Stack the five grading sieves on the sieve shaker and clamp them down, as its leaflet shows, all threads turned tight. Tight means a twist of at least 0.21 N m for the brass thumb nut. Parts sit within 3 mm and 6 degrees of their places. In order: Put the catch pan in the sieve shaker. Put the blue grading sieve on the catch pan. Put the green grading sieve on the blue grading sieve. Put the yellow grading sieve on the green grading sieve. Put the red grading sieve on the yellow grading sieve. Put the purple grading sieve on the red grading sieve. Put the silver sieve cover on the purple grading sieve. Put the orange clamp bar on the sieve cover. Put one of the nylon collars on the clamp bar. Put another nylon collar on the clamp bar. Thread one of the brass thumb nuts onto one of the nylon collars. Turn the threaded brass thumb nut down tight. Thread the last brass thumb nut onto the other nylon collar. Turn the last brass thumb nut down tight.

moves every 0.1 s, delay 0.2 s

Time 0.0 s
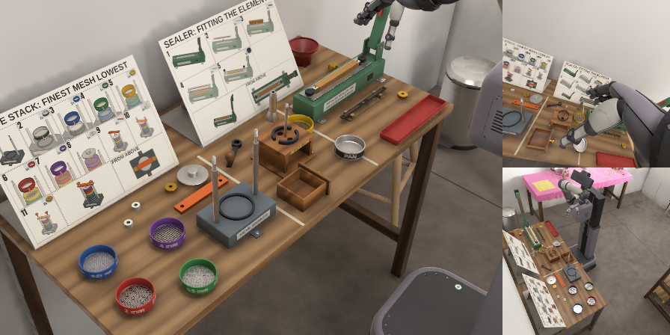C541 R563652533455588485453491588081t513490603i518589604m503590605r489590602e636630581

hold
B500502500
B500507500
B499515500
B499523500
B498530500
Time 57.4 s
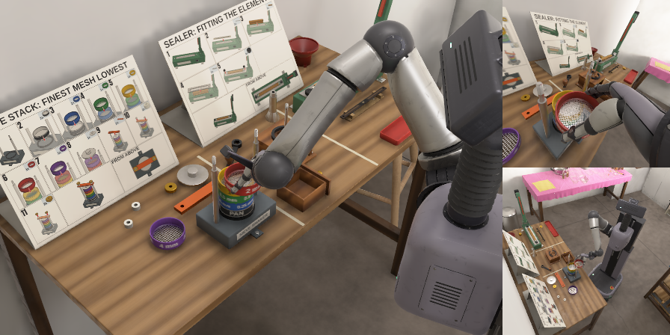C541 R499717498451583528550500586075t513495605i520583605m505582605r491536547e561637491

R488510518501514500500
hold
hold
hold
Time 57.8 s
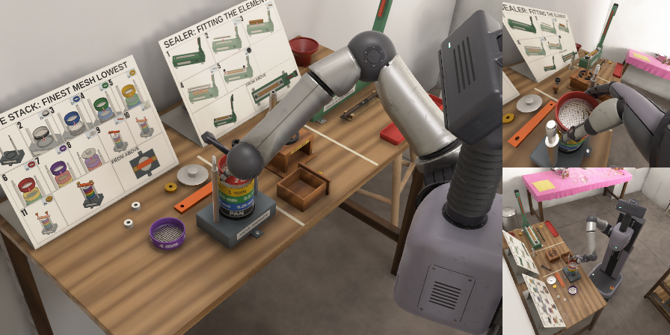C541 R495720507459583538568499573075t513495605i520582605m505582605r491536547e555642492

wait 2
R501502500499500500500
R501505500499500499500
R501509501
R501512500499500499500t501523503i499486502m500487500
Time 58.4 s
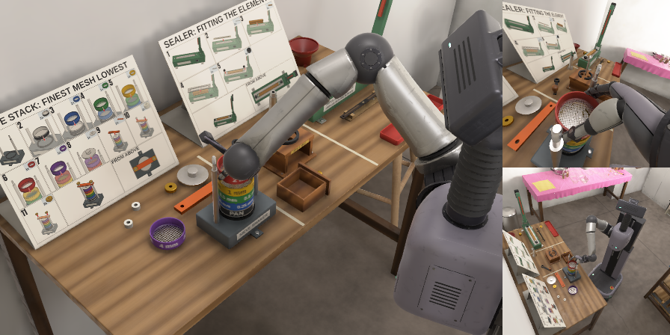C541 R494720508460583539569499572075t513495605i520582605m505582605r491536547e554643492

R501510500t500508502i500495501m500496501
Rt500499500i500501500m500501500
R501503499t500499500i500502500m500502500
Rt500499500i500503500m500503500
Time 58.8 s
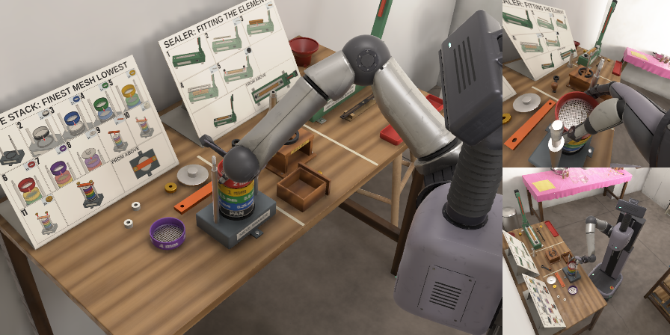C541 R495724508461584538569500572077t513493604i520583605m505582606r491536547e553645493

R501500498t500499500i500503500m500504500
Rt500499500i500503499m500505500r500499504
Rt500499499
Rt500499500r500500505
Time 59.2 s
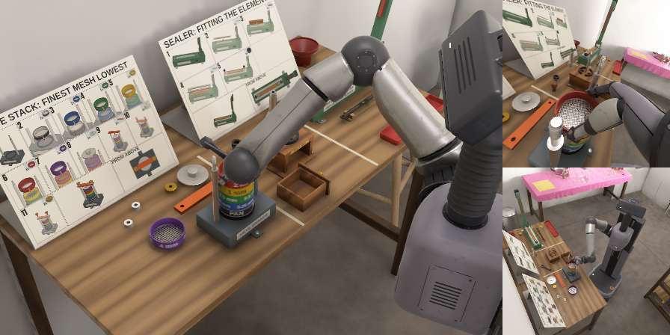C541 R495725508461584538569500572081t513491604i520587605m505586606r491536547e552645493

Ri500503499r500499505
hold
R501499498r500499503
R507495494i500501500
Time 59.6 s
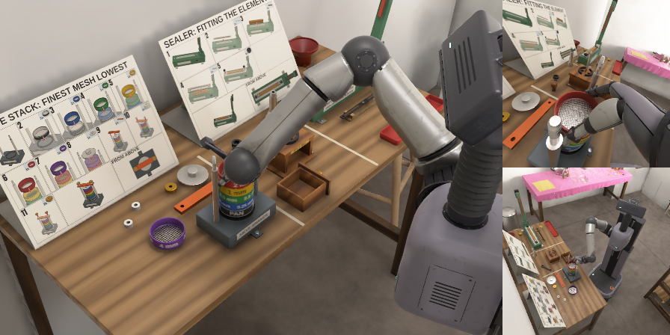C541 R495725508461584538569500572081t513490603i520587605m505589606r491535552e552645493

R513491487
R521483480
R525478475
R521479473500497500500
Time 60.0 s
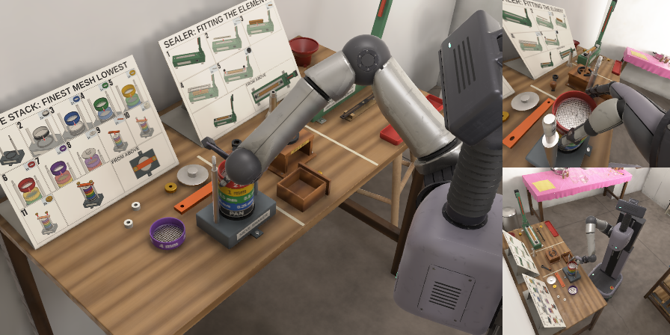C541 R496724507461584538569500572081t513490603i520589604m505589606r491534555e553644493

R512483472501494500500
R495490466501491500500
R479496460500489500500
R464503455500489500500
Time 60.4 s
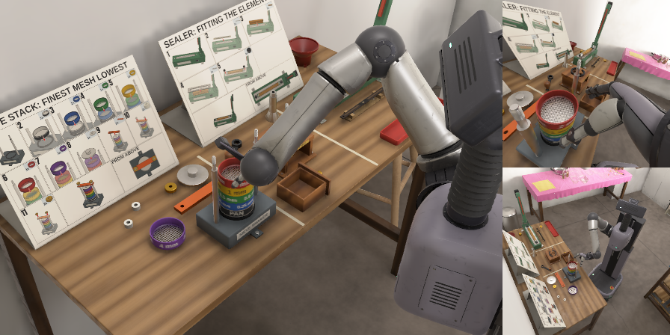C541 R503718499460584537567500574081t513490603i520590604m505589606r491534555e558639491

R453508454500490500500
R446515459500491500500
R442521466500491500500
R441528479500491500500
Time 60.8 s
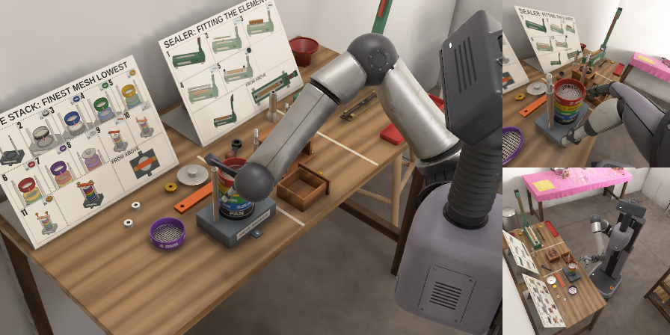C541 R494717487456583533559499581081t513490603i520590604m505589606r491534555e552640484

R442534492499489501500
R446539508499488501500
R452543522500486501500
R461543532500484501500
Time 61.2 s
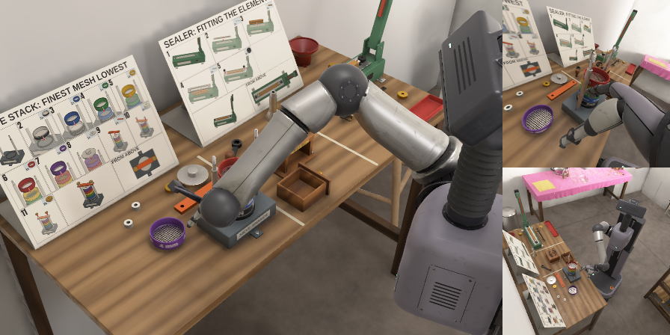C541 R476725479454584528551499586081t513490603i520590604m505589606r491534555e540651476

R470541537501483501500
R479535535500483501500
R487529528500484501500
R493519519500488501500
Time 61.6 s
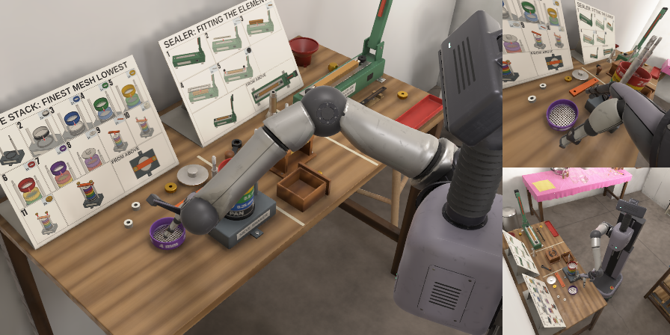C541 R462738486449584520537500593081t513490603i520590604m505589606r491534555e534662478

hold
hold
hold
hold
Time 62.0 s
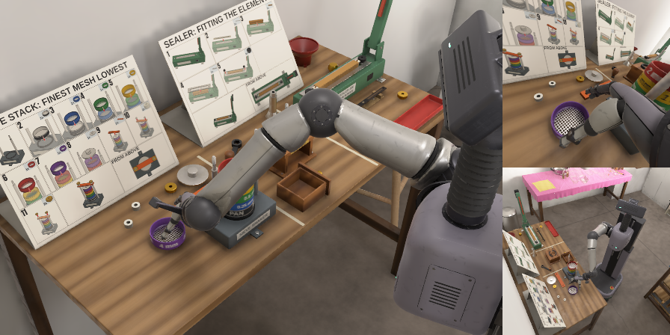C541 R459746493446583513524500597081t513490603i520590604m505589606r491534555e534666482

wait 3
R501499500
hold
hold
R497506501
R494514502
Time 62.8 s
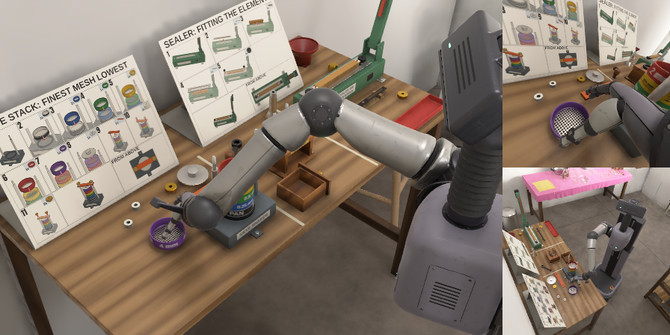C541 R459746493446583513523500597081t513490603i520590604m505589606r491534555e534666483

R492522502
R492524501
R495523500
R498519500t500504501i500493501m500496500
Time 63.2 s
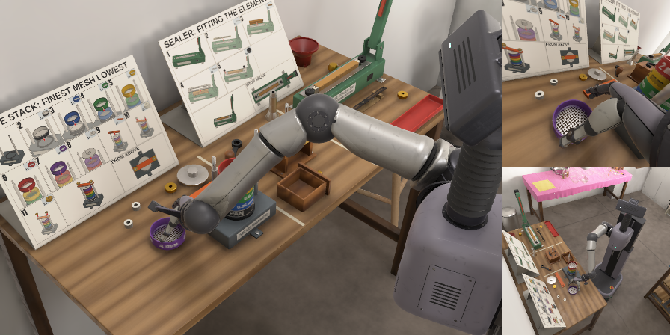C541 R457749494446583513523500597081t513490603i520590604m505589606r491534555e533669482

R500514500t500510501i500492501m500490499
R500508500t500508501i500493501m500491500
R500504499t499501500i500499500m500495500
R500503499t499508502i499495501m500498501
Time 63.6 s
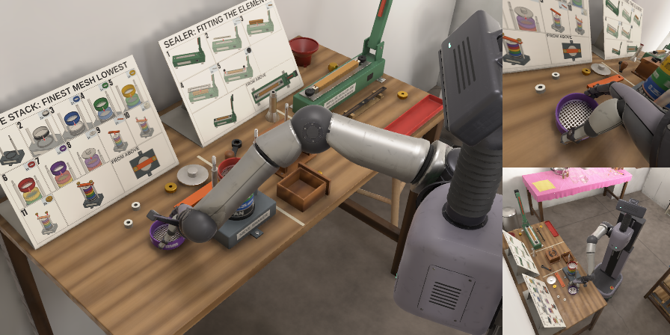C541 R456756494446583513523500597078t513493604i520584605m505585605r491534555e531674481

Rt500522502i499490501m500492500r500500498
Rt501533501i499484502m500486500
Rt501534499i499483501m500484499r500500498
Ri499482501m500483499r500500498
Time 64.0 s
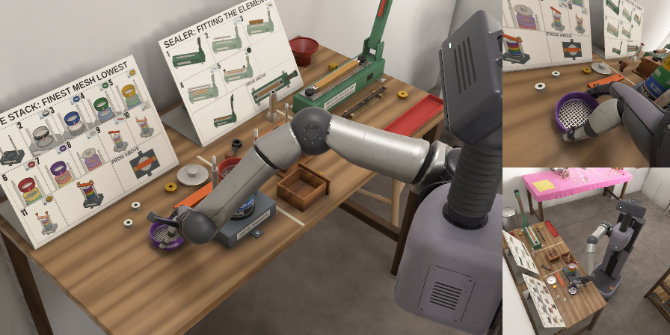C541 R456757494446583513523500597073t513496605i520582605m505582605r491534554e531675481

Rr500500498
Rr500500498
R501499500t501532499m500484499r500500498
R501491500
R501480500i498483501r500500498
R501464499
R502450497501501501500t501531500m499485499r500501498
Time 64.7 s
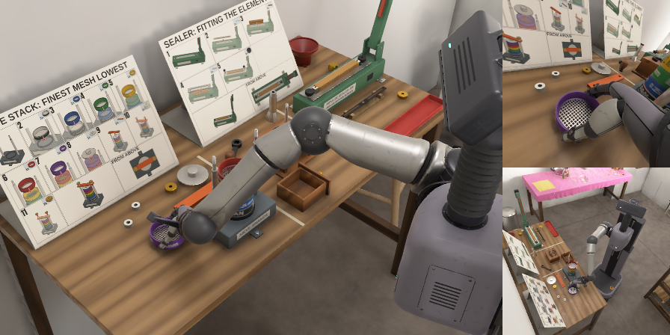C541 R456756494446583513523500597074t513496604i521582605m506582605r491534550e531675481

R504439494501502501500
R506431492500504500500
R509427491500505499500r500501498
R511425491500507499500e521459496
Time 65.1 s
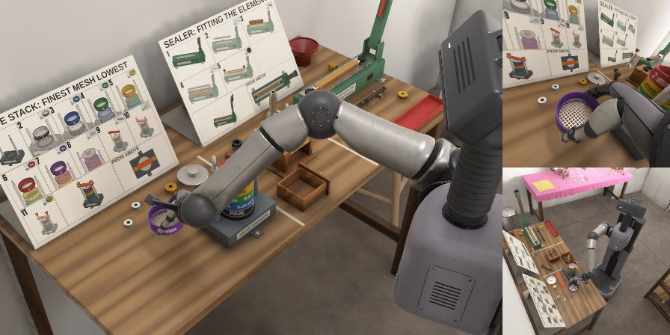C541 R456742494446583514524500597074t513496604i520582605m505582605r491535548e534667482

R515426493500508499500e522461495
R519427496500509499500
R526429499500510499500
R532432502499510500500
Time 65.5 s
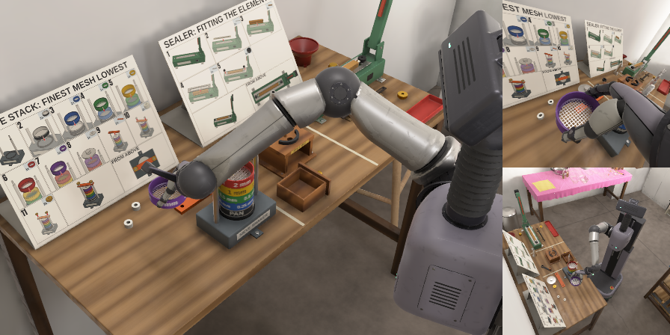C541 R460719492447583517531500595074t513496604i520582605m504582605r491536547e540654482

R541439506499511500500
R550447508500511500500
R558461510500512500500
R563475511500512500500
